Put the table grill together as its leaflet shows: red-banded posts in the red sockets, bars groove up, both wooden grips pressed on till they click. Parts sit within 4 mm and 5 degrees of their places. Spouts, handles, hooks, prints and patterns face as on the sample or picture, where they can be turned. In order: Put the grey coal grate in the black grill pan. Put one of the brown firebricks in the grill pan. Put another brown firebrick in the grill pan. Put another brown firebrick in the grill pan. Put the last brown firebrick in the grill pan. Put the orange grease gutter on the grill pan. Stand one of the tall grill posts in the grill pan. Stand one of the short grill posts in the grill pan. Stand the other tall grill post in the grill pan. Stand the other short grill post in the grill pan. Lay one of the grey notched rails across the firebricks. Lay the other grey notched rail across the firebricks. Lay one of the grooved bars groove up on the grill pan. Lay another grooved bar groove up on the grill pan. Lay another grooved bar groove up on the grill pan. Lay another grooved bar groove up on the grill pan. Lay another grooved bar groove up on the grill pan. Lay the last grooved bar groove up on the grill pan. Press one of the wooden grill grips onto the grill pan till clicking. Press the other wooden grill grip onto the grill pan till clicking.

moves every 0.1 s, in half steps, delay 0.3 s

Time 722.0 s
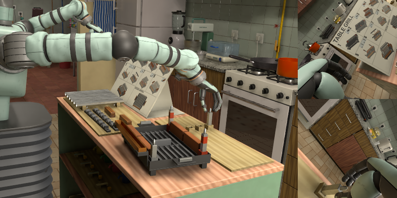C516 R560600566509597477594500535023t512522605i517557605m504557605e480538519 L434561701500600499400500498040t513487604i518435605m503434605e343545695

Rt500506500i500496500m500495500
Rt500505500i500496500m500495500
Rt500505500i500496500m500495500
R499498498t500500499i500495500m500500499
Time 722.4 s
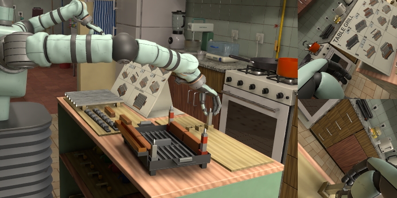C516 R560603566509597477594500535015t512526605i517554605m504554605e481540520 L434561701500600499400500498040t513487604i518435605m503434605e343545695

Rt501506498i500498499m500498499
Rt501511496i500496498m500497498
Rt501515495i500495497m500496498
Ri500494498m500495498
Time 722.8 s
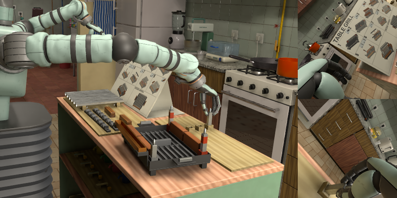C516 R561603566509597477594500535010t512528606i517551606m504551606e481540520 L434561701500600499400500498040t513487604i518435605m503434605e343545695

Rt501513496
hold
hold
R496494498
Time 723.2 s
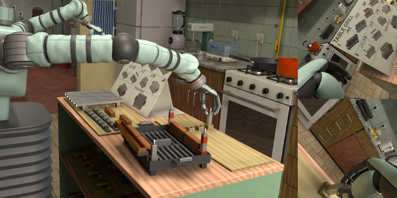C516 R561603566509597477594500535009t512530604i518551605m504551605e481540520 L434561701500600499400500498040t513487604i518435605m503434605e343545695

R497480497
R497462497
R496446498
R496434498
R495430497500502500500
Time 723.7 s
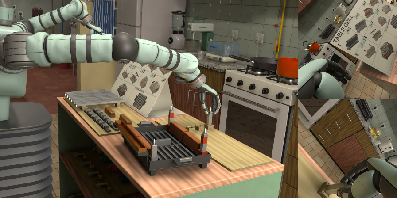C516 R561601566509597477594500535009t513530604i518551605m504551606e481539520 L434561701500600499400500498040t513487604i518435605m503434605e343545695

R489430493500506500500
R480434488500512500500
R471440483500520500500
R451448470499532498500
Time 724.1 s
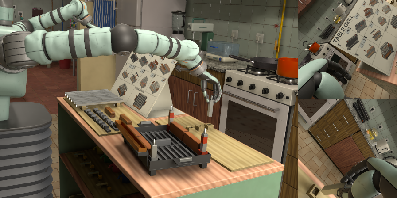C516 R560589566509597477594500535009t513530604i518551605m504551606e480532518 L434561701500600499400500498040t513487604i518435605m503434605e343545695

R432456463499544498500
R420470454499554498500
R414482451499558498500
R412488450497560497500
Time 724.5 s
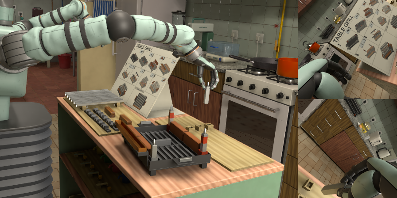C516 R554576562506597476598499520009t513530604i518551605m504551606e477522513 L434561701500600499400500498040t513487604i518435605m503434605e343545695

R412490450497560497500
R412490450497562500500
R412490450497562500500
R413488449497560500500
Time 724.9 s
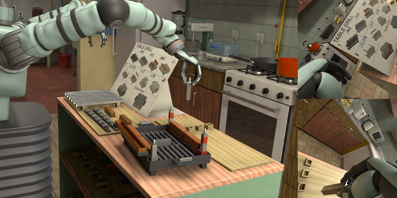C516 R535572552498597475598496478009t513530604i518551605m504551606e473511507 L434561701500600499400500498040t513487604i518435605m503434605e343545695

R413488449499560498500
R410490449499560498500
R412494448497560500500
R414504451497560500500
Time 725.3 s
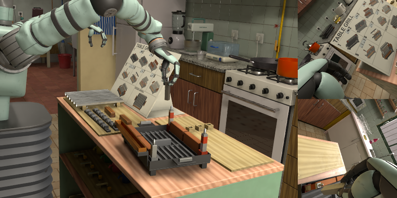C516 R516570542489597477578494438009t513530604i518551605m504551606e468504503 L434561701500600499400500498040t513487604i518435605m503434605e344545695

R420518454497556500500
R438540465498542501500
R460556476498528501500
R477566485498516501500t502511497i499493498
